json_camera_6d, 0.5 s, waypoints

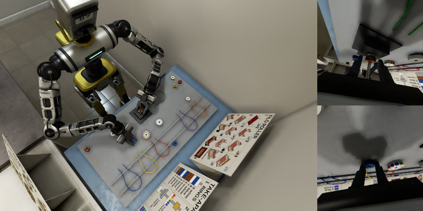R -149 215 949, 49 63 60, 49 -77 41, 27. L -111 28 1004, -39 85 34, 87 46 -16, 42. Base. Camera 984, 6 -44 -90
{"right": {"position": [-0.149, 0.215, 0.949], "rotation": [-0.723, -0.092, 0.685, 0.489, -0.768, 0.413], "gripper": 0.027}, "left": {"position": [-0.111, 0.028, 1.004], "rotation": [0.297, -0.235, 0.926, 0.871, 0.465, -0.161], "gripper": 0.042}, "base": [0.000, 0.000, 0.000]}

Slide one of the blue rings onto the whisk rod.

{"right": {"position": [-0.147, 0.178, 0.907], "rotation": [-0.743, -0.062, 0.666, 0.445, -0.790, 0.423], "gripper": 0.000}, "left": {"position": [-0.080, -0.016, 1.009], "rotation": [0.261, -0.260, 0.930, 0.896, 0.423, -0.133], "gripper": 0.042}, "base": [0.000, 0.000, 0.000]}
